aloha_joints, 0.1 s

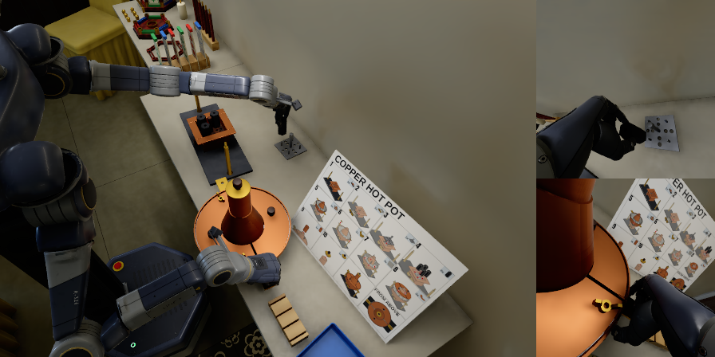R joints 104 46 -104 105 39 -53 8, 426 -354 828, 2 0 -100, 100 0 2, 37, tips 15 11 124, 15 83 126, 7 43 74, -10 40 66, -22 39 60. L joints 0 69 -60 41 17 -81 74, 696 103 915, 0 1 -100, -79 -61 -1, 13, tips 15 -28 124, 16 -67 125, 7 -45 62, -10 -43 56, -22 -41 51. Torso joints 599. Base. Camera 287 -706 1741, 25 57 -79, 91 -41 -1
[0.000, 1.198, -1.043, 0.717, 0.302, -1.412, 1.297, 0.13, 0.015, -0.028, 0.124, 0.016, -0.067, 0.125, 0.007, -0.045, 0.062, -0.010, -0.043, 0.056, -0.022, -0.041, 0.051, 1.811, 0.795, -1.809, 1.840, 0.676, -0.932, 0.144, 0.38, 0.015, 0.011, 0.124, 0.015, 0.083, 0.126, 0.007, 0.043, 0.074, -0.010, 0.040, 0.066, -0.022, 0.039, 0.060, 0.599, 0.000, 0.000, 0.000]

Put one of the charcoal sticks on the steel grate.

[0.000, 1.191, -1.044, 0.711, 0.299, -1.401, 1.298, 0.00, 0.016, -0.042, 0.120, 0.017, -0.053, 0.121, 0.007, -0.045, 0.063, -0.011, -0.043, 0.055, -0.021, -0.041, 0.051, 1.811, 0.795, -1.809, 1.840, 0.676, -0.932, 0.145, 0.38, 0.015, 0.011, 0.124, 0.015, 0.083, 0.126, 0.007, 0.043, 0.074, -0.010, 0.040, 0.066, -0.021, 0.039, 0.060, 0.599, 0.000, 0.000, 0.000]
